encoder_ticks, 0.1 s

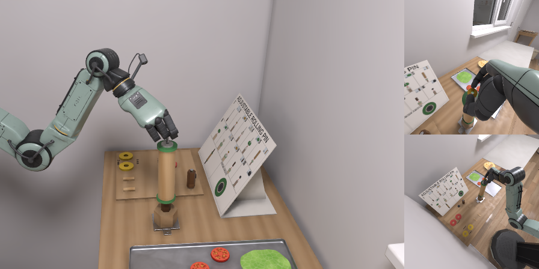R joints 30 46 104 -17 -105 56, 669 -381 1112, 50 2 -87, 5 -100 0, 11, tips 22 34 129, 24 75 131, 8 53 80, -13 50 72. Torso joints 564. Camera 192 -1276 1643, 49 74 -46, 85 -52 6
2393,2574,3230,1851,848,2680,11,22,34,129,24,75,131,8,53,80,-13,50,72,564

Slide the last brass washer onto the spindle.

2392,2568,3227,1850,855,2683,8,22,36,128,24,72,130,8,53,80,-13,50,72,564
